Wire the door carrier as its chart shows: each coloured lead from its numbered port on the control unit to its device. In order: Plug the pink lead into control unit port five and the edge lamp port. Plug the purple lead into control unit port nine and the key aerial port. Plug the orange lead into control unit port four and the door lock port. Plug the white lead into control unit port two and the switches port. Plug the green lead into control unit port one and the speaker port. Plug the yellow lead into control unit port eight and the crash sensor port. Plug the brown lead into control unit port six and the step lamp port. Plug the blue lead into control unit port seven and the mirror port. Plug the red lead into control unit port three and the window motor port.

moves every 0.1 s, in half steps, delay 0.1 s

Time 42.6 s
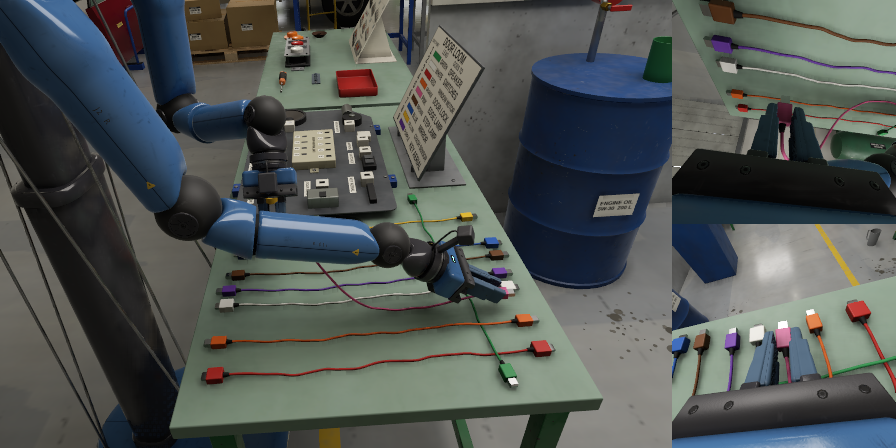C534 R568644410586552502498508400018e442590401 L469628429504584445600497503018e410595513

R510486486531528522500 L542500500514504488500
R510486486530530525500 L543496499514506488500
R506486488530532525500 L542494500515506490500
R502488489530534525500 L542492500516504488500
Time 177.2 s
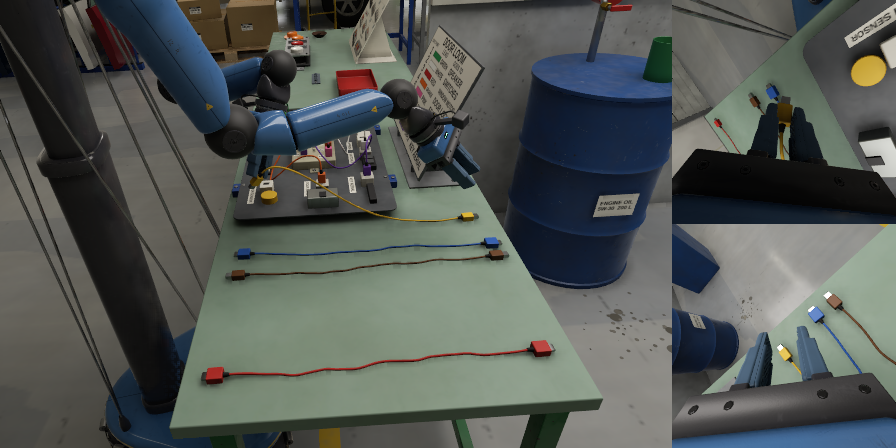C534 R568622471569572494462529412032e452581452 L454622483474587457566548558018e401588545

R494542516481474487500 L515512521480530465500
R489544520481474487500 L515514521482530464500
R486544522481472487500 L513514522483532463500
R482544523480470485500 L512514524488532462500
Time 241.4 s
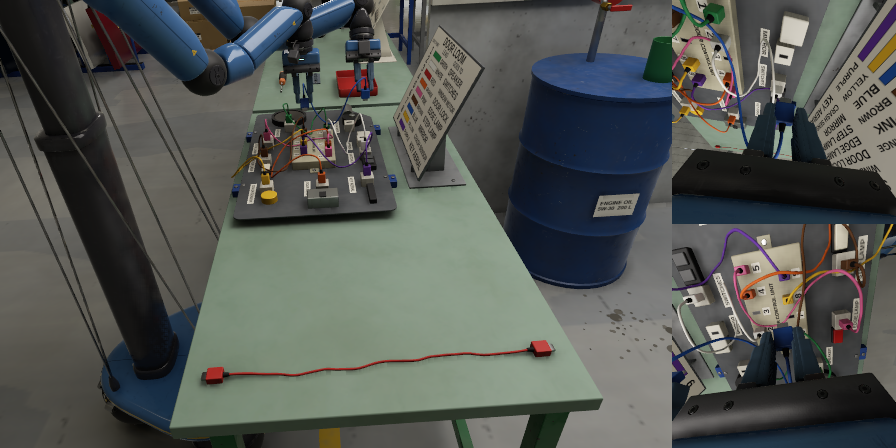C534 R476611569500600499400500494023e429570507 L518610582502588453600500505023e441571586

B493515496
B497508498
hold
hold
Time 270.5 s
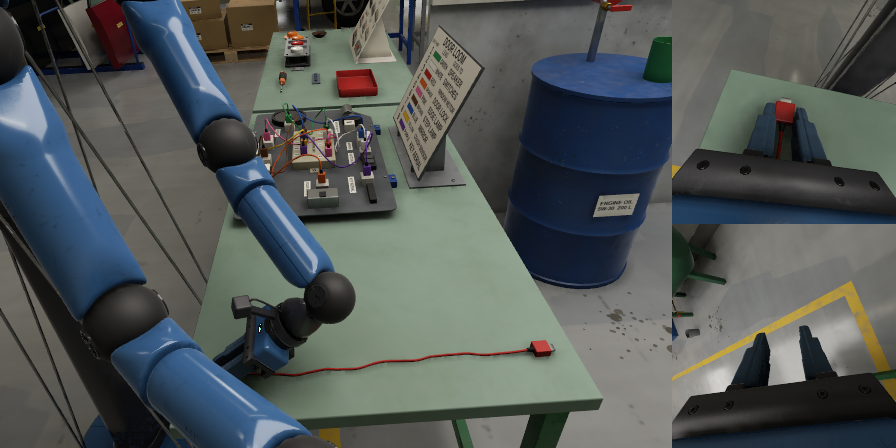C534 R509647276531583453412544519037e432604358 L448653377420560494492500600023e452583439

R502498503498498501500 L504472495501502480500
R507496507497496500500 L503470500498500480500
R523490518496490501500 L506470505493502476500
R539482531492482503500 L511468512487506475500
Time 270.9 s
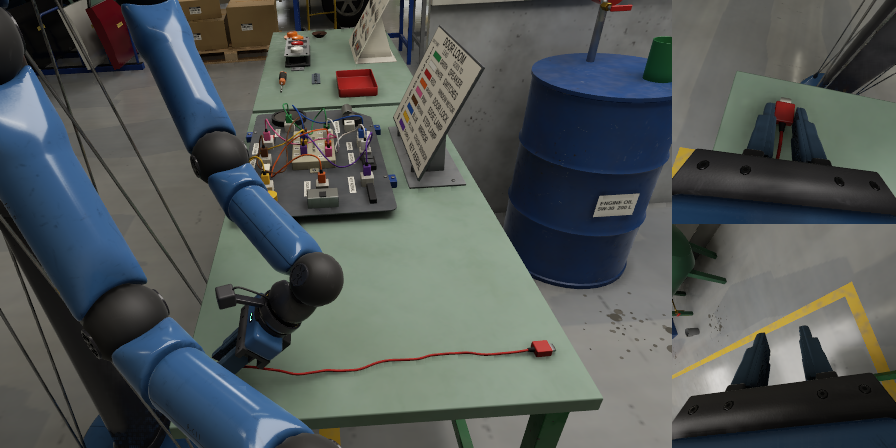C534 R509647277531582452412544517037e432604358 L449647376431572495494501600023e446592444

R557476550488472504500 L520470515481510474500
R572478567485466503500 L527476518476514470500
R580484578483462504500 L533480518475518469500
R580488585482458503500 L534484520474520467500
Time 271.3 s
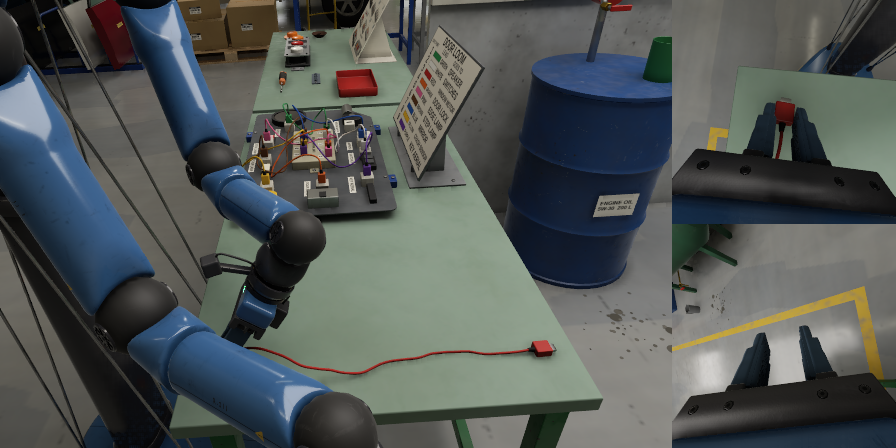C534 R522643287539579452409542496037e434604362 L453641379447584488502516599023e440600452

R579492591482458503500 L534488520476520466500
R574496594481458504500 L533492523477520465500
R569500598480458502500 L533494526480522465500
R565500601481460501500 L531494530482520464500
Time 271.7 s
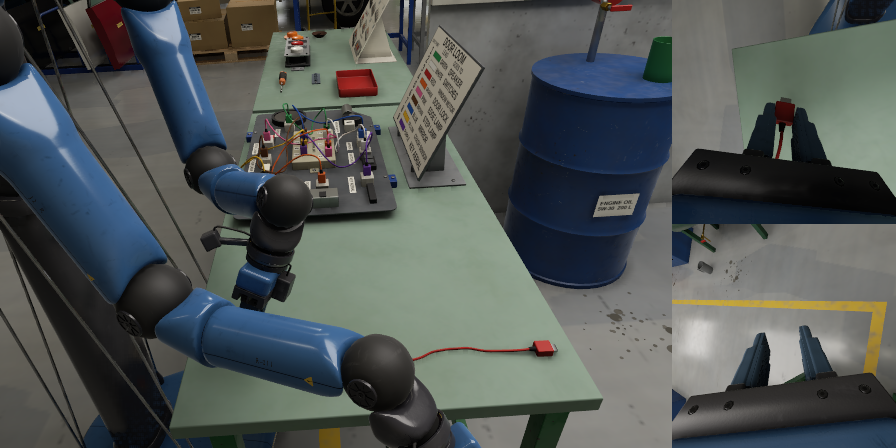C534 R539641307551574456415536461037e438605369 L461638383468592478524531592023e436605460

R560500605480460499500 L529494531482520464500
R556500607480460499500 L530494532483520463500
R551502611480462499500 L528488536488518462500
R547500611482462498500 L525482539491518463500
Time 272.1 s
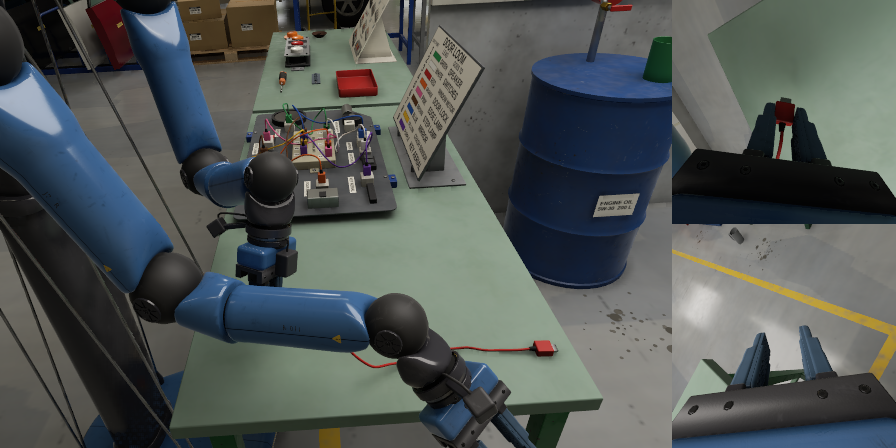C534 R553641331563568463431527432037e439605376 L468637390490594468547533582023e430610469

R541502613480462497500 L523472540491518463500
R537500614480462497500 L523464543492516461500
R532500617480462497500 L521456547494514460500
R527502618479462495500 L518450549495514462500
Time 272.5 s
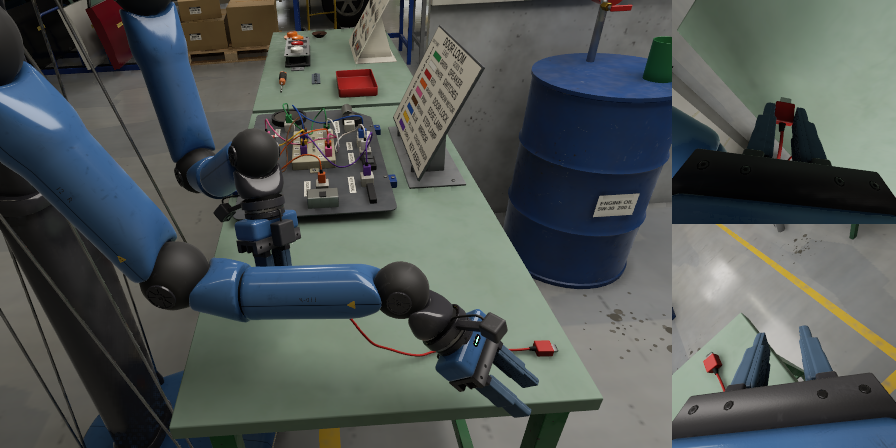C534 R563642359575561474458514410037e440606385 L474629401516590460568519571023e422615482

R521504620478462493500 L514444551497514461500
R515504612481466494500 L513446550499512464500
R507504569490480497500 L508466531499506478500
R502502520497494500500 L503490508500502493500
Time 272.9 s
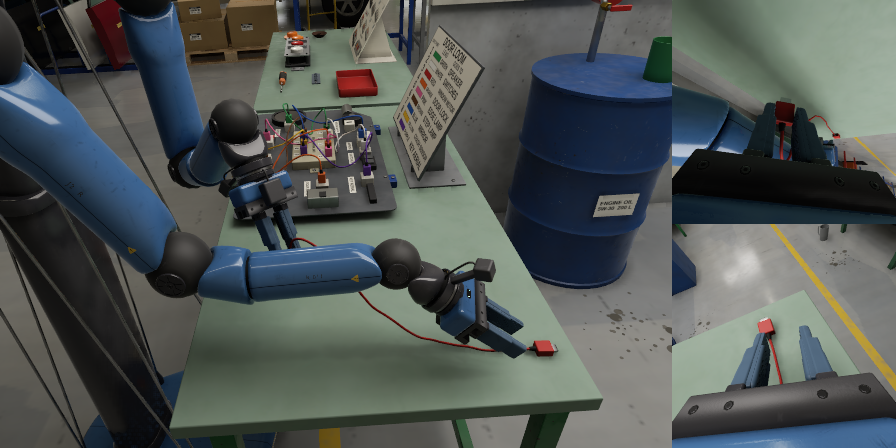C534 R567642382582555485481501402037e439606390 L477619411534583456577502564023e417616488

hold
hold
hold
hold
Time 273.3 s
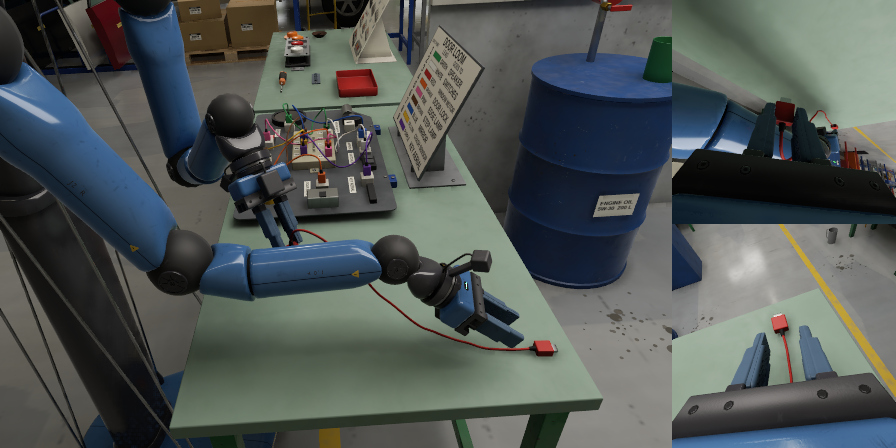C534 R568643385583555486484500401037e439606391 L477617411537582456577500563023e417616489

R528512502501494502500
R557528501501490504500
R558530498501492504500
R543528499501494504500
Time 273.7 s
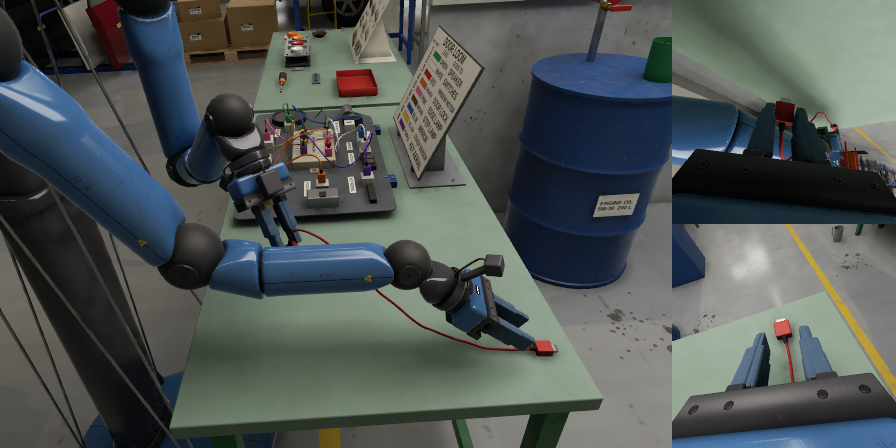C534 R576647385582556490488500401037e450600390 L477617412537582456577500563023e417616489

R522526499
R504520499
R497512500 L497498502
hold
